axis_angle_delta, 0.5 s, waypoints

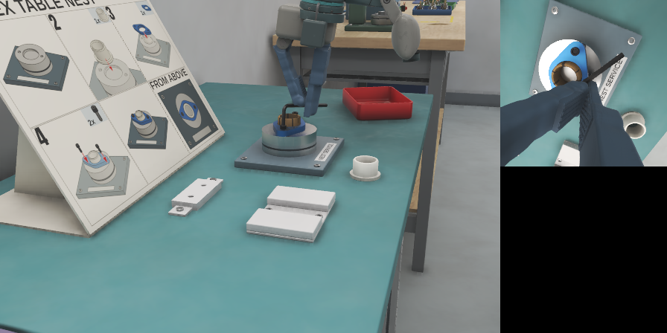R 535 172 84, 12 7 -99, -88 -45 -14, 0. Camera 19 829 297, 65 -67 -35, -72 -69 -2

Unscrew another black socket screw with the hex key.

position: 5.5 4.8 0.0; rotation: -0.04 -0.01 -1.00 11.1
